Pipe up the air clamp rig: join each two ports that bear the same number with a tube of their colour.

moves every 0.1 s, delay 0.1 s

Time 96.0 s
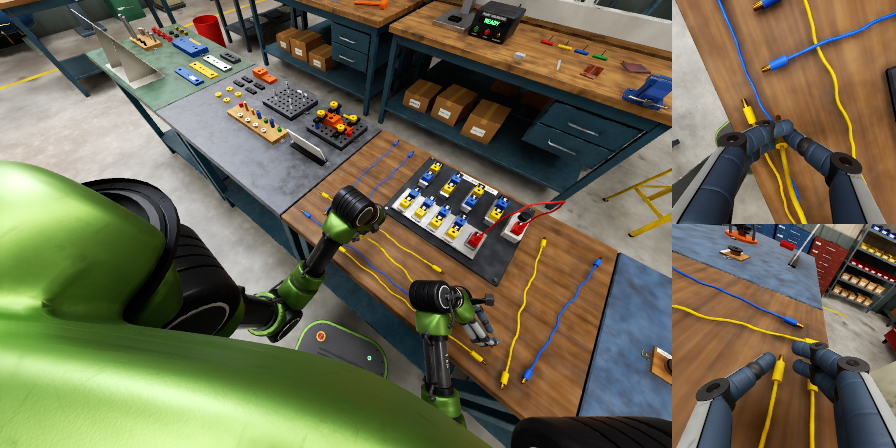C559 R604665266569544442456462419017t500482645i512517646m488516647e558650199 L521657338489599511591506540000t500508644i512501643m488486646e463653276 E522559

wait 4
L500500499
L500500499499500500500
hold
hold
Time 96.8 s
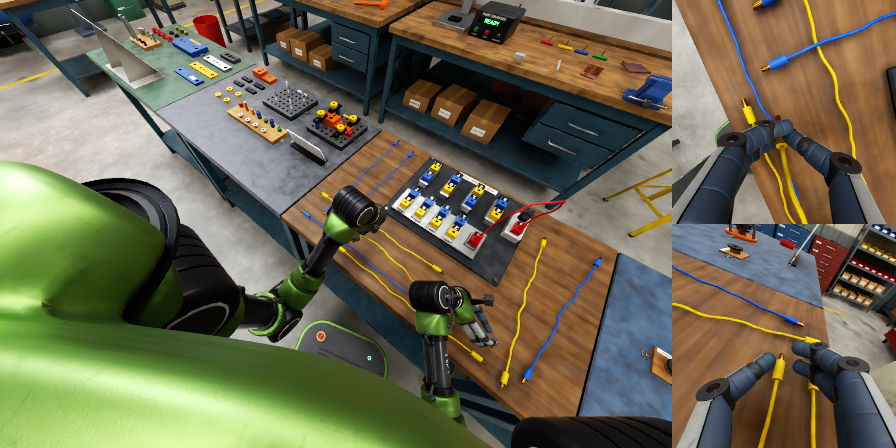C559 R604665266569544442456462419017t500482645i512517646m488516647e558650199 L521657338489599511591506540000t500508644i512501643m488486647e463653276 E522559

hold
R500503499i500499500
R500507499 Lt500491496i500504499m500518493
R500512498
R500514497
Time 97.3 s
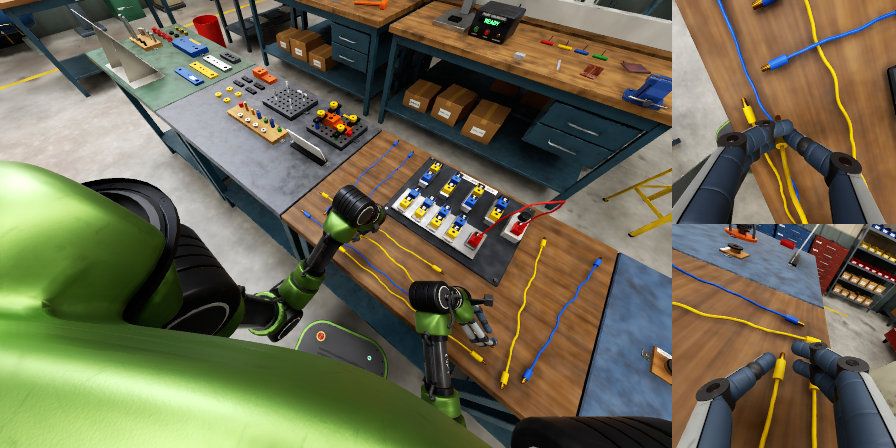C559 R604666266569544443456462418017t500482645i512516646m488516647e557650199 L521657338488599510591507540000t500508644i512501643m488486647e464653276 E522559

R500514497
R500513498
R499512499
R499510499
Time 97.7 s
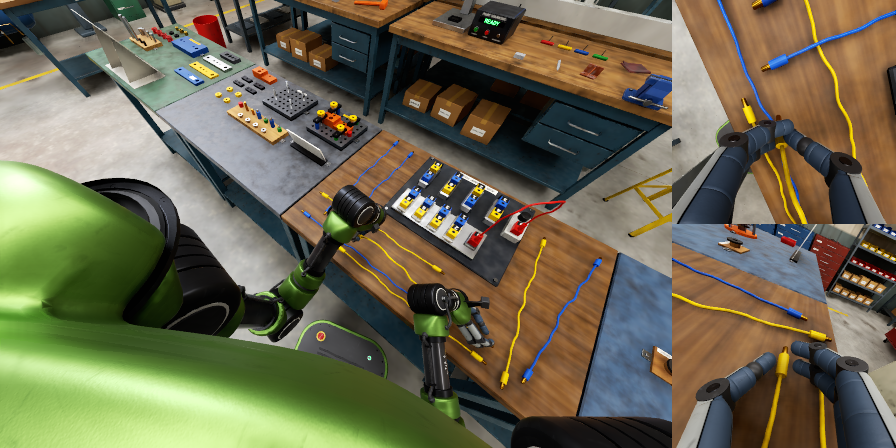C559 R604670265569544442456462419017t500482645i512516646m488516647e557650197 L521657338488599510591507540000t500508644i512501643m488486647e464653276 E522559

R499508500
R500506499
R499505499500500500500
L500500499
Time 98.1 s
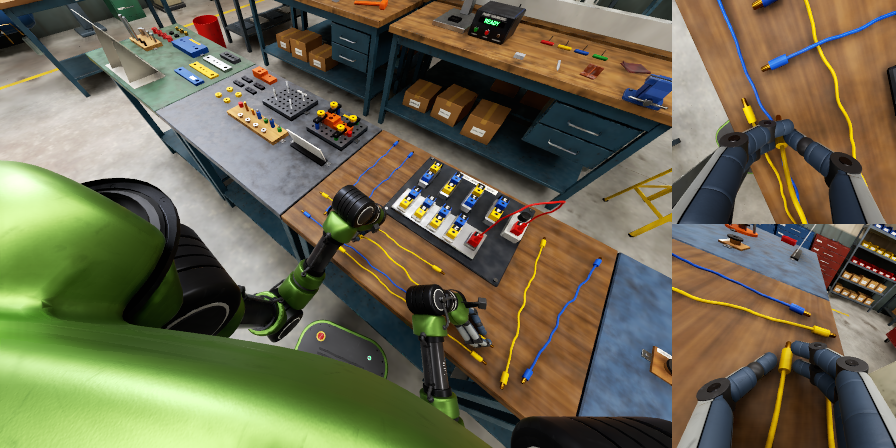C559 R604673266569543443456462418015t500484645i512516646m488516647e558649197 L521657338489599510591506540000t500508644i512501643m488486647e464653276 E522559

hold
hold
Rt500497502
Rt500496502 Lm500519492
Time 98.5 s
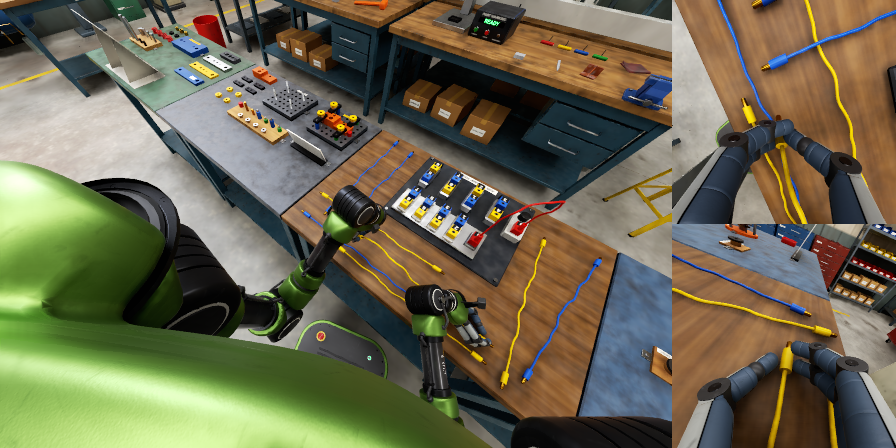C559 R604674266570543443456463418014t500485644i512516646m488516647e558650197 L521658338489599510591507540000t500508644i512501643m488486647e464653276 E522559

Rt500502501i500496500m500495500
R499503498t500503501
R499502497t500504501i500495500m500494500
Rt500498500i500495500m500499499
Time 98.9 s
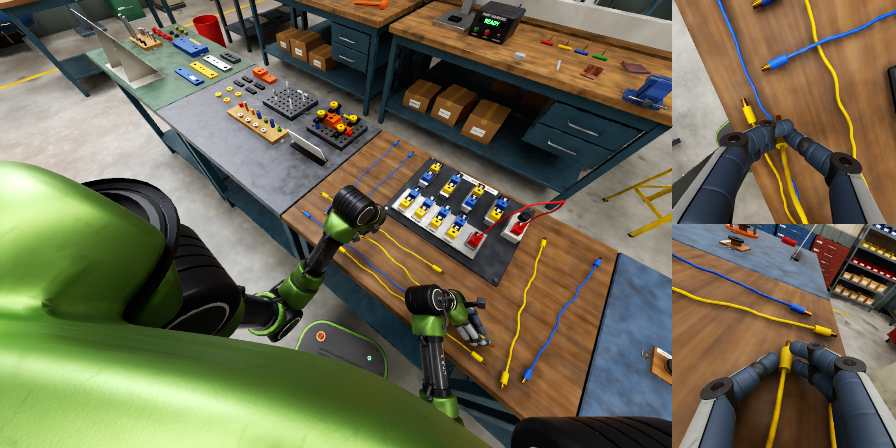C559 R604674266570543443456463418009t500488645i512514646m488514647e558650197 L521658338489599510591507540000t500508644i512502643m488486647e464653276 E522559

Ri500495500m500499499
Ri500495500
Rt500498501i500495500
Rt500503499i500497498m500495498
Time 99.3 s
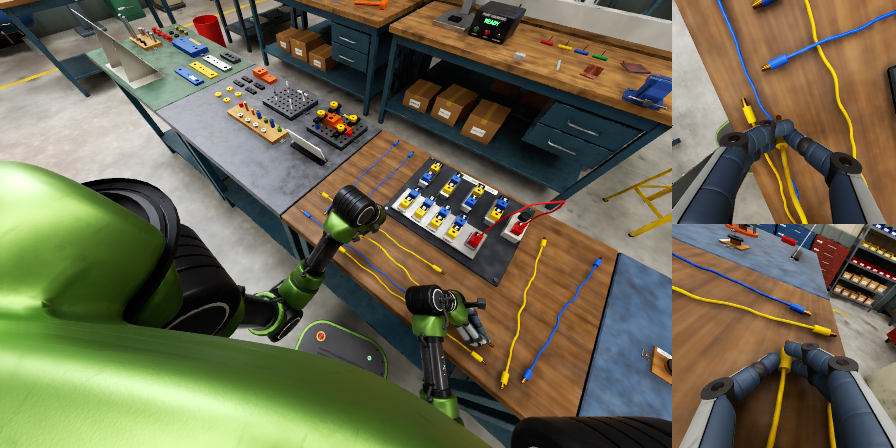C559 R604674265570543443456462418007t500488644i512509647m488514647e558649197 L521657338489599510591507540000t500508644i512502643m488486647e464653276 E522559

R499499499t500516493i500488494m500485494
R500495499t500526485i500481489m500477489
R499486500t500527483i500481489m500473487 L500499499
R499474502501500501500t500520489i500488493m500475488
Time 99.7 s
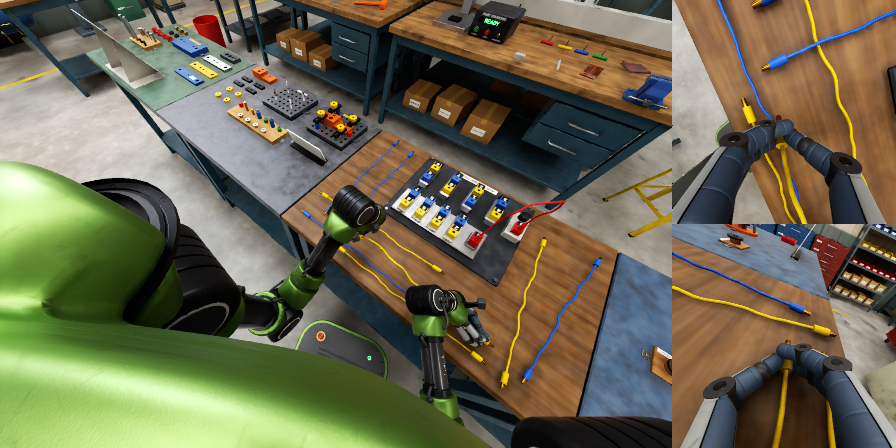C559 R604673265569544443456462418000t500492643i512499643m488514647e558649197 L521657338488599510591507540000t500508644i512502643m488486647e464653276 E522559

R498463510503499504500t500512494i500494497m500478490 L502497500499500499500
R496455522505498509500t500506498i500498499m500483493 L506496501498501499500
R495452538508496515500t500506498i500499499 L512492504497502498500
R494454553511494520500i500498499 L519489506495503497500
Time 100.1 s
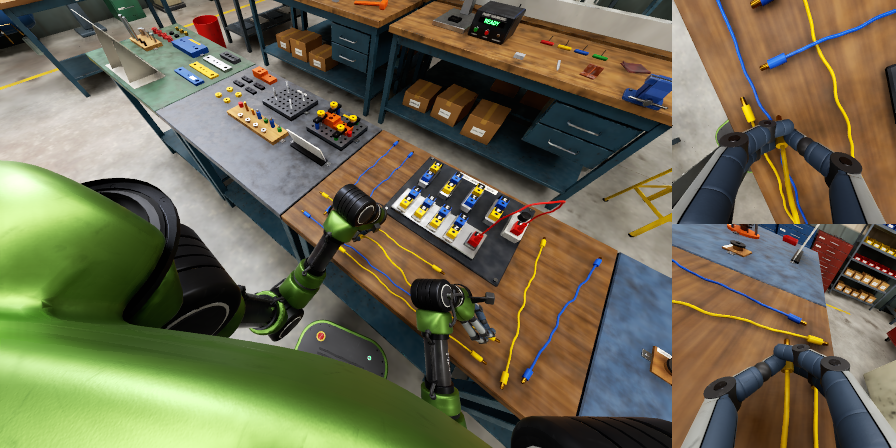C559 R604663269568548444458462417000t500493642i512498642m488514647e557651201 L522657338489599509591506540000t500508644i512502643m488486647e464653277 E522559

R493458565514493523500 L527484509494503495500
R492462573516492524500 L534480510492504494500
R493465576517491524500 L540476512492505493500
R494466577517491523500 L544472513492505492500
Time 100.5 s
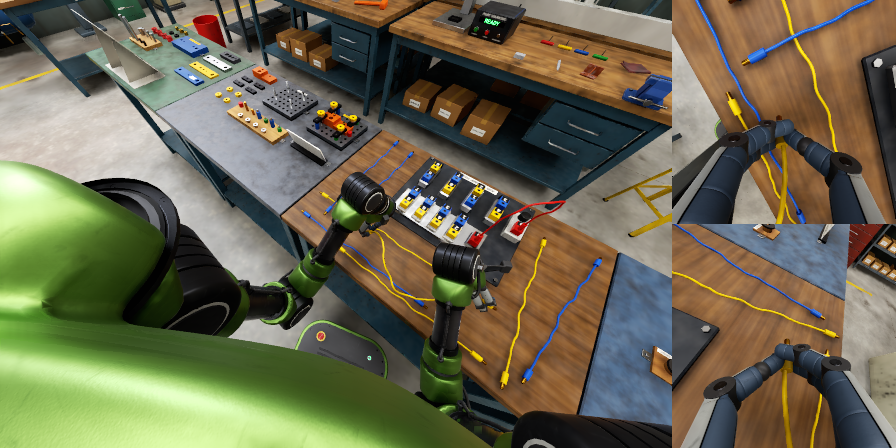C559 R602651285559567455471465411000t500492643i512499643m488514647e558654226 L529653340493600504593505537000t500508644i512502643m488486647e471651284 E522559

R497466576516491523500 L547470513491506491500
R501466576515491524500t500511495i500494497m500481491 L549468513491506491500
R507465575513492525500t500515493i500492496m500478490 L551468514491506490500
R515465574511492527500t500517491i500490495m500476488 L553469515491505490500
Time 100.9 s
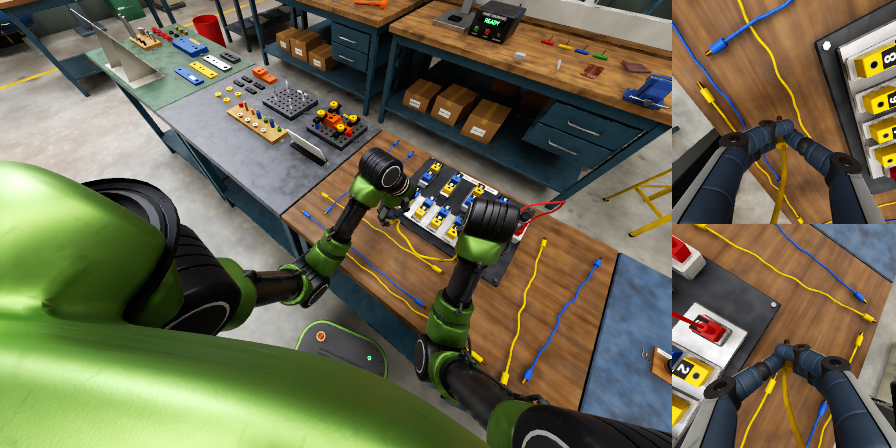C559 R599640314539589476490479403000t500492643i512499643m488514647e563650253 L546643344502600493595500530000t500508644i512502643m488486647e483645296 E522559

R525466571509492529500t500520489i500488493m500473486 L553471515490505490500
R537468566507491530500t500522487i500487492m500471485 L553474514490505490500t500488494i500506496m500521489
R549475559506490530500t500523486i500486491m500470483 L550477513490505490500t500489495i500505497m500520490
R560483551507489530500m500469483 L546482512490505491500t500486494i500507496m500523489
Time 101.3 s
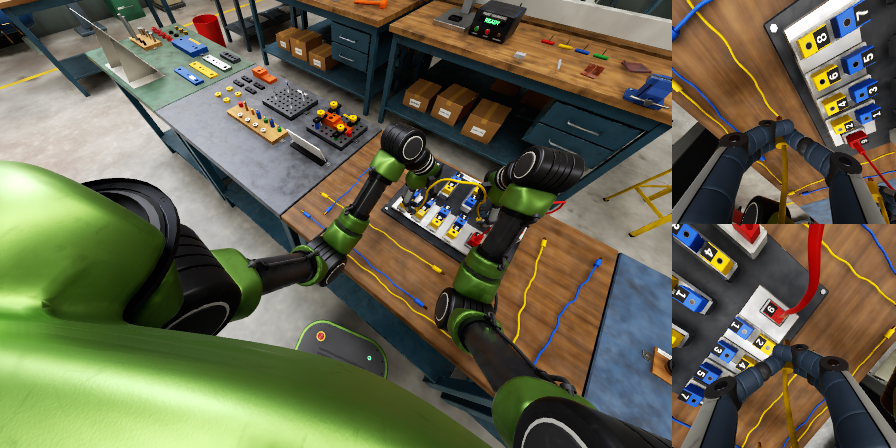C559 R605629339510599488505488401000t500493642i512497642m488514647e578637275 L563634349512598482597493525000t500508644i512502643m488486647e494636307 E522559

R568495542509490529500 L541488510491504491500t500483492i500509495m500525487
R573505533512491528500 L536494509492504492500t500480489i500511493m500527485
R570516523513494525500 L530503507493503493500t500483492i500508495m500525487
R562526514514497521500 L523513506494503494500t500484493i500507496
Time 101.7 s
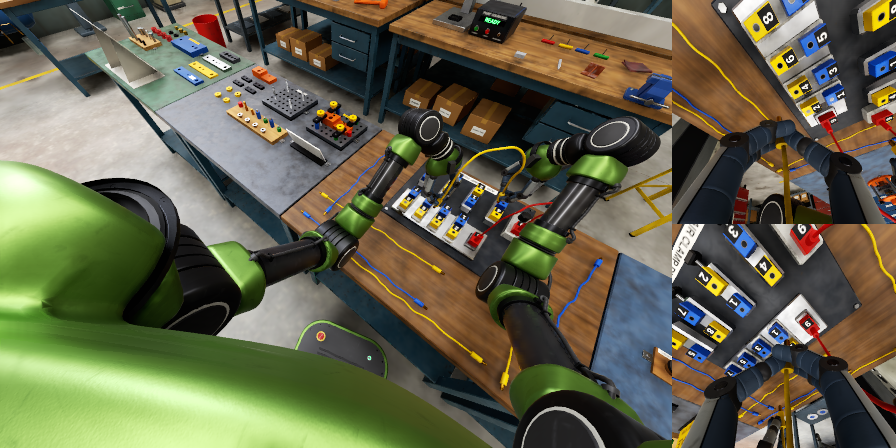C559 R625626354478598495520500402000t500493642i512496642m488514647e599621283 L578629353520593470597486521000t500508644i512503642m488487647e500628313 E522559

R547535508511499515500 L516524504495502495500t500490496i500502498m500520490
R529541503508501509500 L509533503t500491497i500501499m500519491
R514542501505501505500 L503536501i500502499
R505538499 L500534500
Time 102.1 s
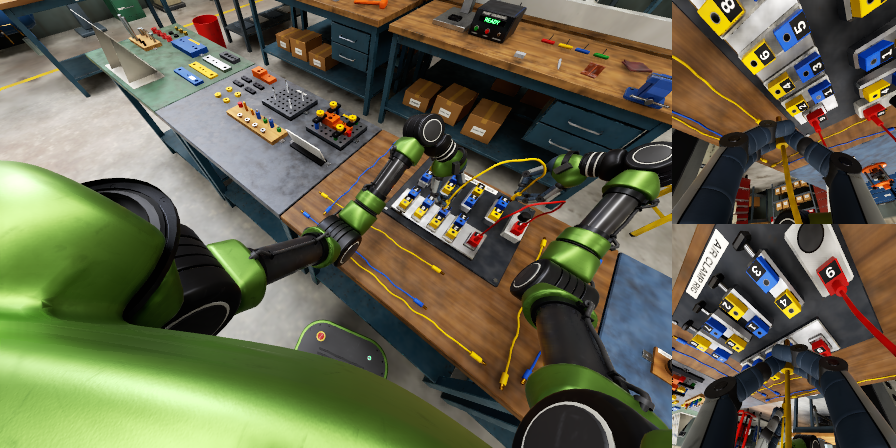C559 R642635359459591506521516404000t500493642i512496642m488514647e611614280 L585636355524590464597482519000t500509645i512502642m488487647e500626315 E522559

R500530499t500517491i500491494m500472485 L499528499
R499521499t500512495i500495497m500476488 L499520499
R499512499t500506498i500499499m500481491 L499512499
Rt500506499i500499500
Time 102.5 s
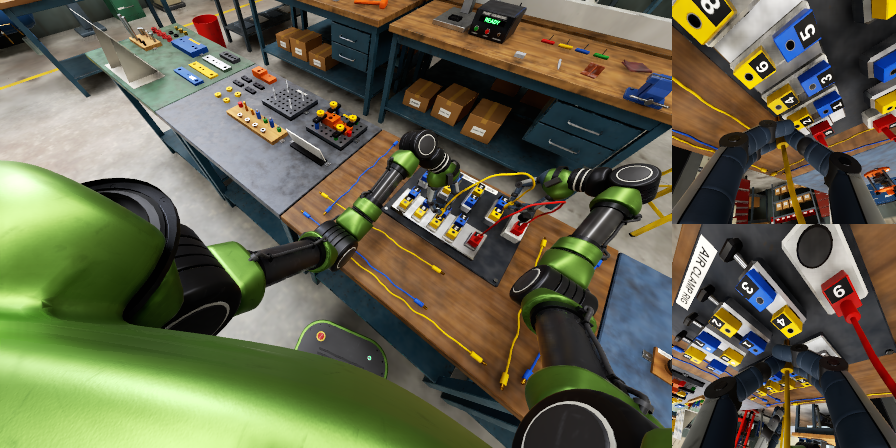C559 R644646359457590508520519404000t500493642i512497642m488514647e611617278 L586646355524590464596481519000t500509645i512502643m488487647e499629313 E522559

R498501499t500507498m500482492
R498500499
Rt500510496i500497499
hold
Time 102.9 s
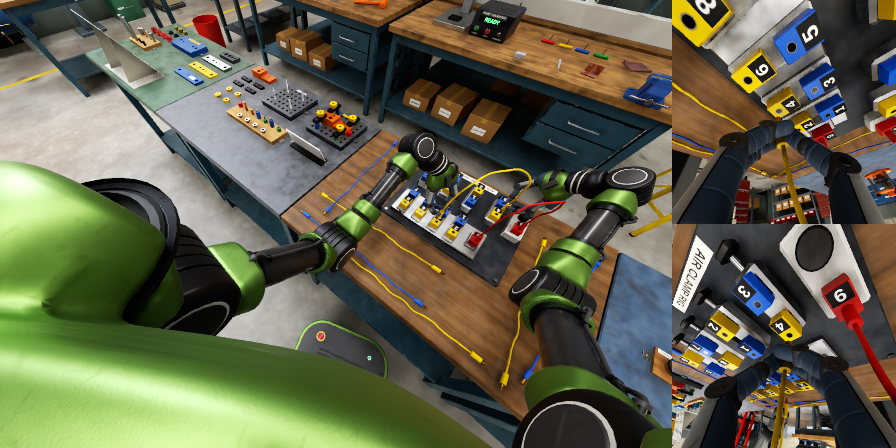C559 R644647359457590509520519404000t500491644i512498643m488513646e610617278 L586647355524590464596481519000t500509645i512502643m488487647e498629312 E522559

hold
hold
R498498499 L498499500
hold
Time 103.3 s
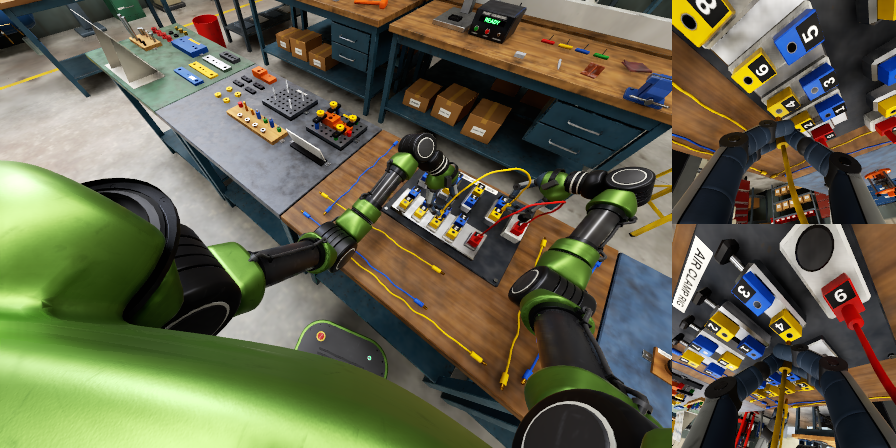C559 R644648359457590509520519404000t500491644i512498643m488513646e610617278 L586647355524590464596481519000t500509645i512502643m488487647e498629312 E522559

hold
hold
L498498499
hold
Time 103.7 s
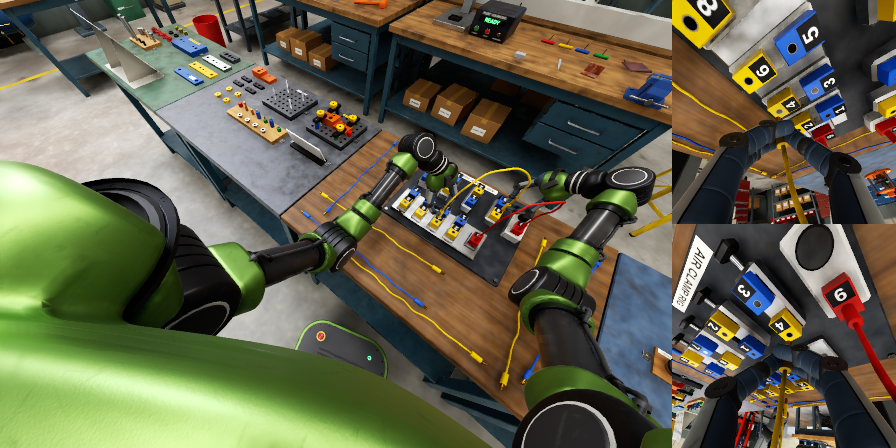C559 R644647359457590509520519404000t500491644i512498643m488513646e610617278 L586647355525590464596481519000t500509645i512502643m488487647e498629312 E522559

L498499499
R498501499 L499502499
R498505500 L500505499
R498508500 L501507499
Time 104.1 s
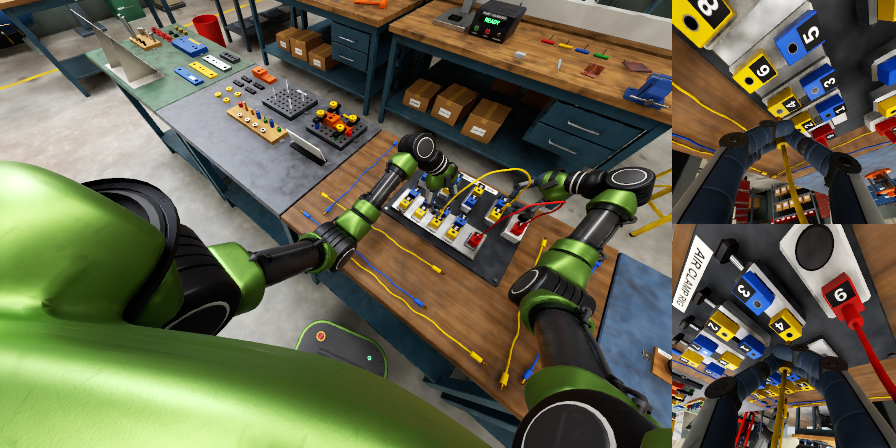C559 R644648359457590509520519404000t500491644i512498643m488513646e610617278 L585648355525590464596481519000t500509645i512502643m488487647e498630312 E522559

R498508500 L502508499
R497507499 L501507499
R497505499 L501506498
R496504499 L500504497
